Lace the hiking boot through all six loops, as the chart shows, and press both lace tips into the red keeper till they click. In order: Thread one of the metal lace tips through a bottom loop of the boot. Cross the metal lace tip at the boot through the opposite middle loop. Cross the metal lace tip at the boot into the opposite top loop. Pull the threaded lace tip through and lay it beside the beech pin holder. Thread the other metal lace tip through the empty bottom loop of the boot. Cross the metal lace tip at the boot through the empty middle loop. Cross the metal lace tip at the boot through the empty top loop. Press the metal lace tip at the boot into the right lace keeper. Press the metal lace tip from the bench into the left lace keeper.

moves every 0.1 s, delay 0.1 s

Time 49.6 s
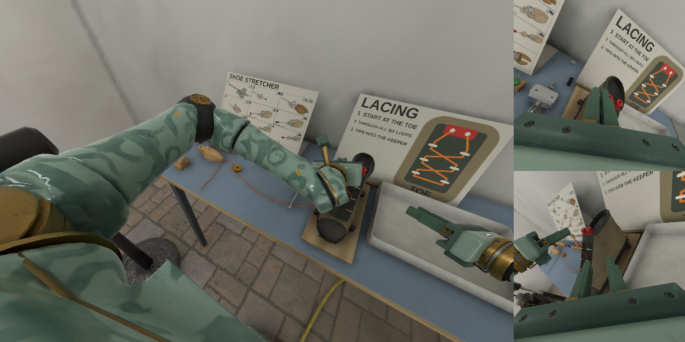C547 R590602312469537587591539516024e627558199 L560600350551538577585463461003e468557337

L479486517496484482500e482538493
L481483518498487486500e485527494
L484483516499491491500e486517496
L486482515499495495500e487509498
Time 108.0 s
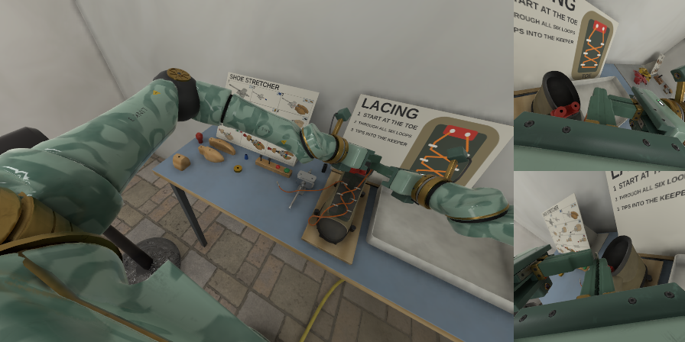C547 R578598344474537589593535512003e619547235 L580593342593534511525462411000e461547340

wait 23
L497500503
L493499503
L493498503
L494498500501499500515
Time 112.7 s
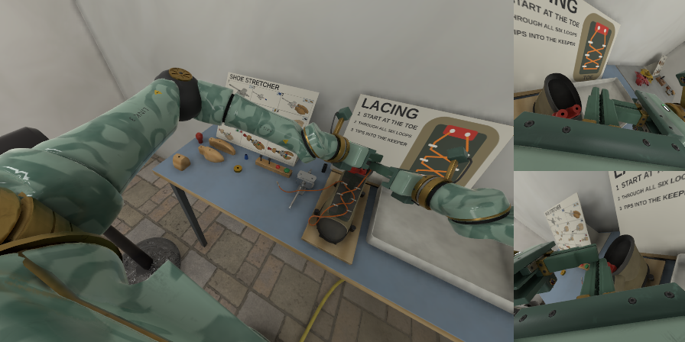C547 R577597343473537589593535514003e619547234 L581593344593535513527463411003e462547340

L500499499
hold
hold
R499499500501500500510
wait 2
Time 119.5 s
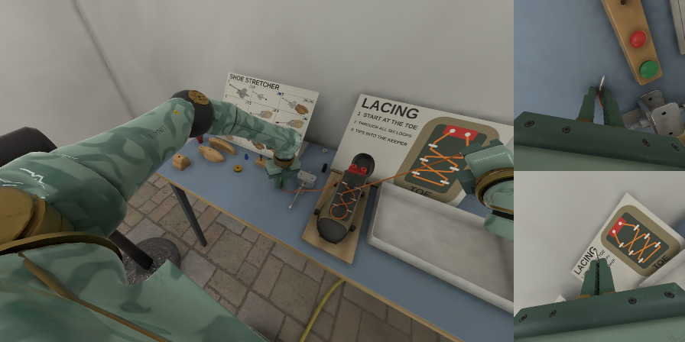C547 R614572330545518587560567456003e622567218 L521649365499600500596501527014e465556338

L500503499
L500502500
L500502500
L500503500
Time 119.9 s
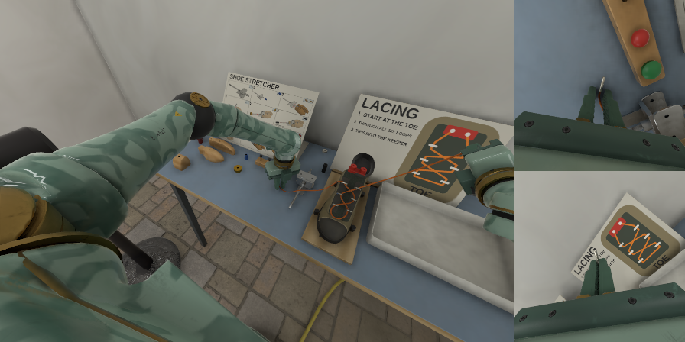C547 R614572330545518587560567456003e622567218 L522651365499600500596501527014e466557338

L500500500
hold
hold
hold
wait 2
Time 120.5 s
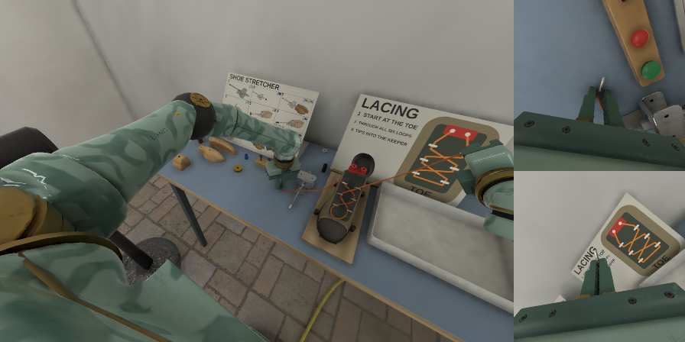C547 R614572330545518587560567456003e622567218 L522651365499600500596501527014e466557338

L500500500500499500486
hold
hold
hold
hold
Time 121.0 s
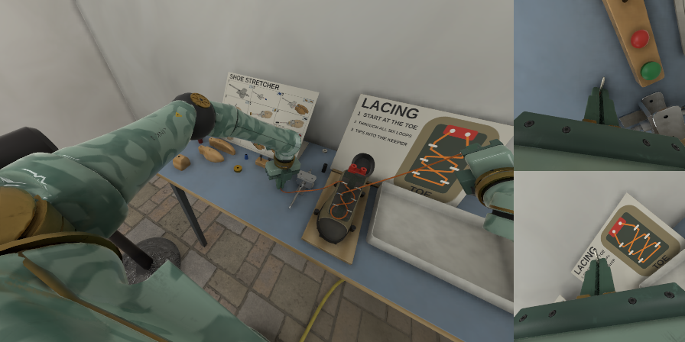C547 R614572330545518587560567456003e622567218 L522651365499600500596501528003e466557338

hold
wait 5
Re497509500
Re493522499
Re489529500
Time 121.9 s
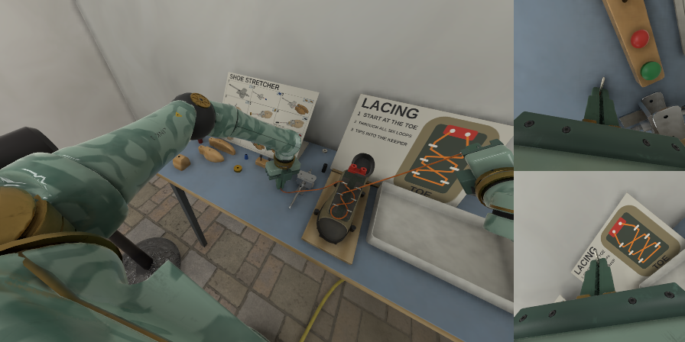C547 R614572330545518587560567456003e622569218 L522651365499600500596501528003e466557338

Re486532500
R499500500e484532501
Re481532503
Re479532504
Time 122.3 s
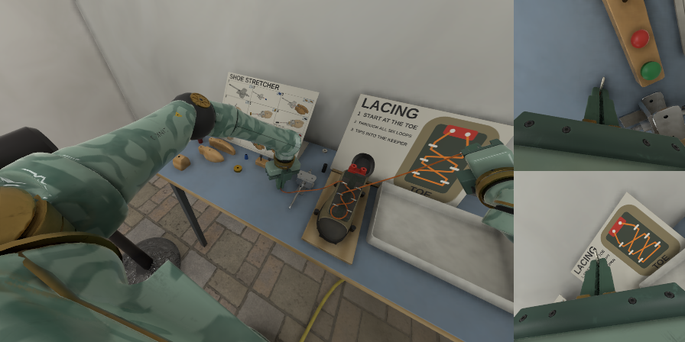C547 R614572330545518588560567456003e616581218 L522651365499600500596501528003e466557338

R500500499e479528504 L499497499
R503497498e487516503 L499481499
R506493498500500500500 L500464500501499498500
R508491498 L500458499501493492500
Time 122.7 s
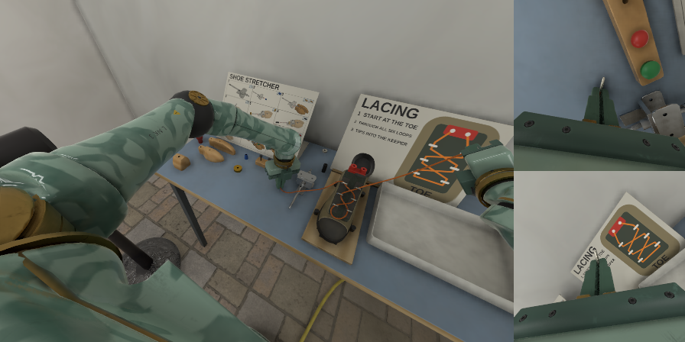C547 R615571330545517588560566456003e609592219 L521648365499600500596500528003e465554338

R508491498 L500459498502486485500
R507491498 L500460499501480478500
R505492499501500503500 L500461499500477474500
R493501500507496514500 L501461499498476471500
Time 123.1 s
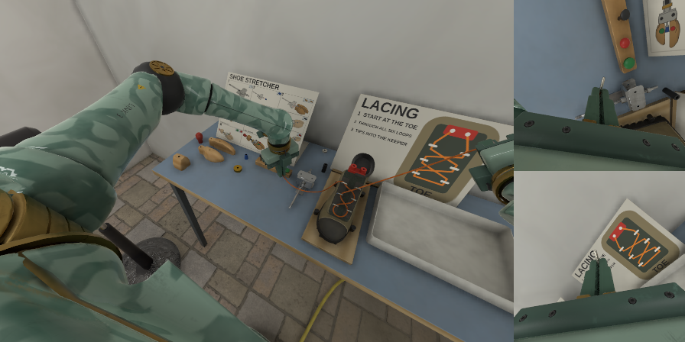C547 R618568329545517588560566456003e611590219 L522630365518598505587481545003e449543341

R480509502513492525500 L503461498496477470500e450492493
R473514503514490532500 L509461498493478470500
R472514503513490534500e488517491 L516462497491479469500
R471514503511490534500e488515491 L525467497490480469500
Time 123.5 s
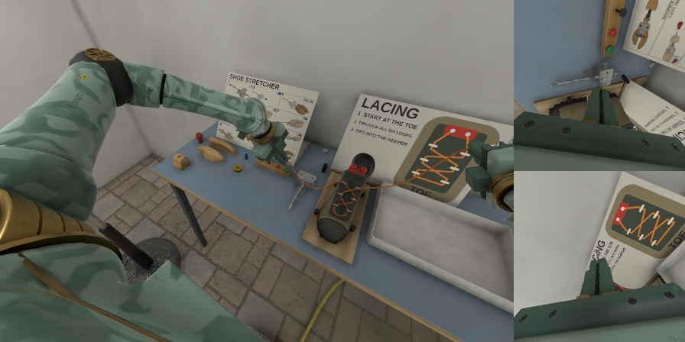C547 R612570330531517594539588472003e608595217 L524614364554583513552455572003e429539339

R472513503509490533500e488514492 L531472496489483470500e490521498
R479511502507491527500 L529480495490488475500e493536498
R484508502504493520500 L522487496492492481500e494551496
R487506502502494516500 L518490498493494484500e494561490
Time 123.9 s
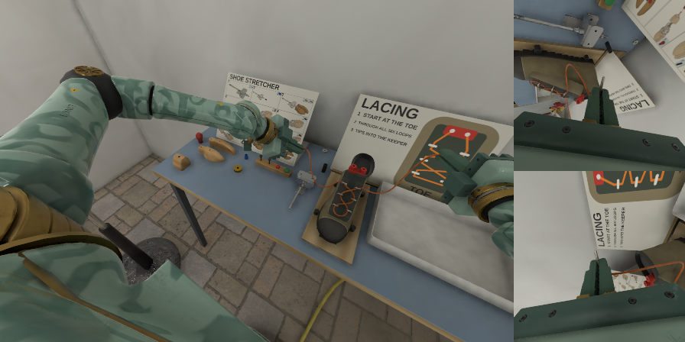C547 R601576331510513599496599487003e603601214 L535602363579558519512455588003e423547337

R487506501502495516500 L516491499493494485500e500564486
R483508501502493521500 L521491498490493481500e508568481
R477511502501490528500 L528491495486492474500e518572475
R475513504500488533500 L531495494483493469500e525571469
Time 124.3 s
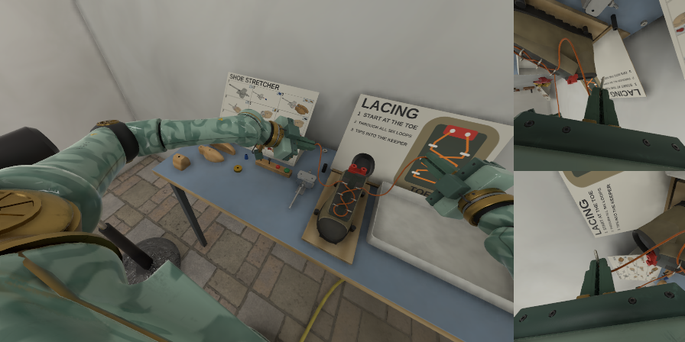C547 R595579332498511599471595488003e601603213 L544596361590539520494466594003e424573332

R475514504498488535500 L530501492482495467500e528560468
R476513505496487535500e504495503 L529505492485496474500e531544473
R477511507494486534500e506491506 L529507492492497486500e533531479
R480511508492486534500e506491511 L523507493497499495500e526518486
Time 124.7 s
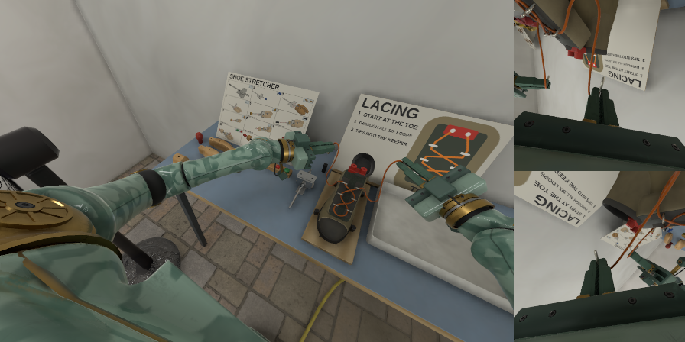C547 R584585334476508597431569477003e602602213 L556594359597504522478496597003e435596321

R483512509490486533500e499497515 L511505497
R484510510488486532500e492501520
R484508510487485531500
R484509512490488524500
